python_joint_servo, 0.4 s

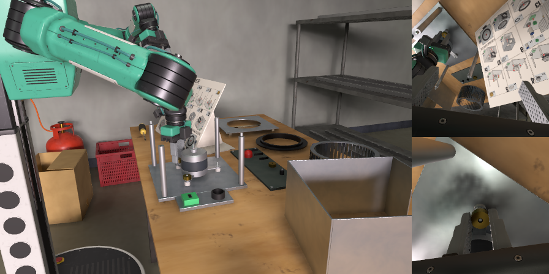R joints 67 44 -100 119 -118 76 -52, 429 -163 46, 0 0 -100, 74 67 0, 23. L joints 78 50 -65 136 85 -80 39, 437 107 344, 22 -42 -88, 73 67 -14, 110. Torso joints 712. Base. Camera 251 -1157 439, 26 92 -30, 96 -28 -3
right.servo_j([1.176, 0.764, -1.750, 2.080, -2.055, 1.333, -0.904])
right.gripper.move(0.023)
left.servo_j([1.354, 0.878, -1.135, 2.373, 1.483, -1.392, 0.672])
left.gripper.move(0.110)
torso.move(0.712)
base.move(0.000, 0.000, 0.000)

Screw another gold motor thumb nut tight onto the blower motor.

right.servo_j([1.081, 0.771, -1.637, 2.079, -2.082, 1.398, -0.099])
right.gripper.move(0.015)
left.servo_j([1.355, 0.878, -1.134, 2.372, 1.485, -1.393, 0.672])
